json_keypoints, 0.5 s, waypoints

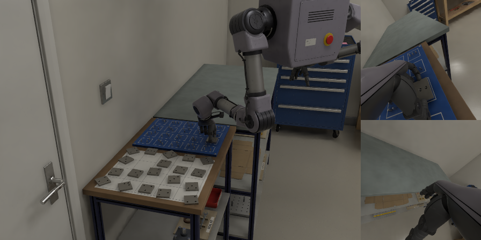R 363 -402 196, 0 0 -100, 100 0 0, 96, tips 15 -12 123, 26 105 124, 5 106 125, -16 106 122, -40 102 103. L 296 198 16, -19 -1 -98, -79 60 14, 28, tips 15 -17 109, 23 -75 109, 5 -45 63, -12 -43 56, -28 -40 51. Base. Camera -1032 1054 809, 82 -42 -40, -47 -88 -2
{"right": {"points": [362.6, -401.8, 316.1, 304.6, -401.8, 196.1, 420.6, -401.7, 196.1], "thumb": [15.0, -12.0, 123.1], "index": [25.9, 105.4, 124.4], "middle": [5.0, 106.3, 125.3], "ring": [-16.1, 106.2, 121.7], "little": [-39.7, 102.0, 103.2]}, "left": {"points": [318.9, 199.3, 133.9, 277.6, 212.2, 19.4, 315.4, 183.3, 12.6], "thumb": [15.2, -16.8, 109.1], "index": [23.5, -75.0, 109.3], "middle": [5.0, -44.9, 62.8], "ring": [-11.8, -43.3, 55.5], "little": [-27.7, -39.9, 50.9]}, "base": [0.0, 0.0, 0.000]}

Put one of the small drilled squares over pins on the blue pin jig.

{"left": {"points": [318.9, 199.3, 131.4, 283.6, 207.5, 15.9, 309.3, 187.8, 11.2], "thumb": [16.2, -20.7, 108.1], "index": [22.5, -70.9, 108.2], "middle": [5.0, -44.1, 63.3], "ring": [-11.6, -42.7, 55.6], "little": [-27.3, -39.2, 51.4]}}
